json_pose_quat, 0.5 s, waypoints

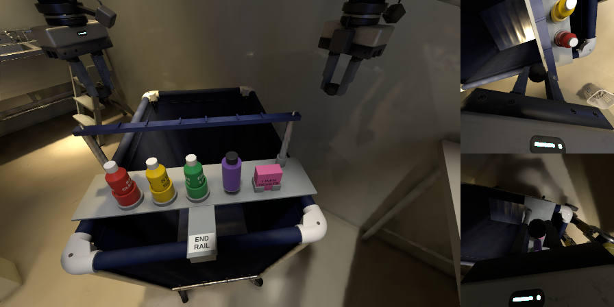R 543 -241 318, 0 0 -100, -85 -53 0, 32. L 542 300 318, 0 0 -100, -92 40 -1, 32. Base. Head 0 42. Camera 124 0 487, 74 0 -67, 0 -100 0
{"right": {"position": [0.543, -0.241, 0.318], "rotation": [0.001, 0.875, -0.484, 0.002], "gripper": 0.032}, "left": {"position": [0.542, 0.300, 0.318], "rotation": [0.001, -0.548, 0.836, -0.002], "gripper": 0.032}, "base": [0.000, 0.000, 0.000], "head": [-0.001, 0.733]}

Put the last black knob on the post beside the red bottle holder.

{"right": {"position": [0.542, -0.242, 0.318], "rotation": [0.000, 0.875, -0.484, 0.002], "gripper": 0.000}, "left": {"gripper": 0.022}, "base": [0.000, 0.000, 0.118]}
